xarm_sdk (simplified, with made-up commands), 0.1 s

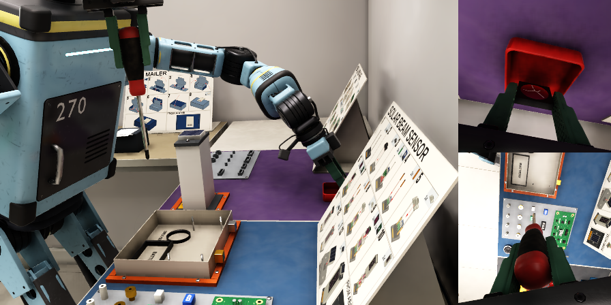R 391 -222 395, 2 -3 -100, 86 51 0, 29. L 633 241 45, 50 9 -86, -16 99 1, 43. Base. Camera 767 -792 428, -37 89 -28, 93 36 -9
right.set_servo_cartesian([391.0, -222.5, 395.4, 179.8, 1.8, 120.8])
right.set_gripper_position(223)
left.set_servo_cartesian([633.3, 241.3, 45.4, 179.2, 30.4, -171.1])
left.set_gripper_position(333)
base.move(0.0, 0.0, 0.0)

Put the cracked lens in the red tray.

right.set_servo_cartesian([390.4, -222.4, 395.8, 179.8, 1.8, 120.8])
right.set_gripper_position(2)
left.set_servo_cartesian([633.2, 241.3, 38.4, 179.2, 30.9, -171.1])
left.set_gripper_position(418)
